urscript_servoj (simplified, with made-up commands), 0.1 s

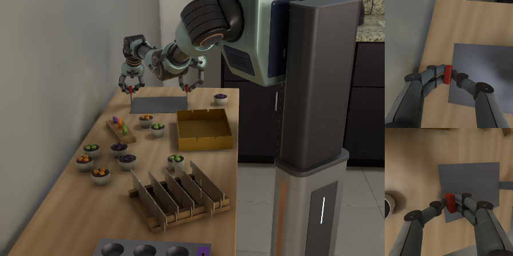R joints 44 -10 54 15 -95 -48, 633 -59 73, 1 38 -93, 56 77 32, 7, tips 0 -11 144, 12 13 146, -12 13 146. L joints 50 -8 43 -4 -67 66, 751 138 72, 43 -7 -90, -47 -87 -15, 6, tips 0 11 145, 12 -12 146, -12 -12 146. Torso joints 793. Base. Camera -920 917 756, 76 -49 -43, -55 -84 -2
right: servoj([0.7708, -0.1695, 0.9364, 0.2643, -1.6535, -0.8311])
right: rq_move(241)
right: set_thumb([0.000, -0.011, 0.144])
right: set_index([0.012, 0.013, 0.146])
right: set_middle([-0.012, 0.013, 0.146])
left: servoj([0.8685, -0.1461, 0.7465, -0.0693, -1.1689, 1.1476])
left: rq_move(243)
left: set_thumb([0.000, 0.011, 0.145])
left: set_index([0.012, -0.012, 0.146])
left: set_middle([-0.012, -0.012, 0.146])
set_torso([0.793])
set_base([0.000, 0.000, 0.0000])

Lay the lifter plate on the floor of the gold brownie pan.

right: servoj([0.7750, -0.1735, 1.0004, 0.2652, -1.7158, -0.8106])
right: rq_move(255)
right: set_thumb([0.000, 0.017, 0.128])
right: set_index([0.012, -0.012, 0.134])
right: set_middle([-0.012, -0.012, 0.134])
left: servoj([0.8625, -0.1490, 0.8281, -0.0719, -1.2420, 1.1438])
left: rq_move(255)
left: set_thumb([0.000, -0.018, 0.127])
left: set_index([0.012, 0.011, 0.135])
left: set_middle([-0.012, 0.011, 0.135])
set_base([0.000, 0.000, -0.0003])
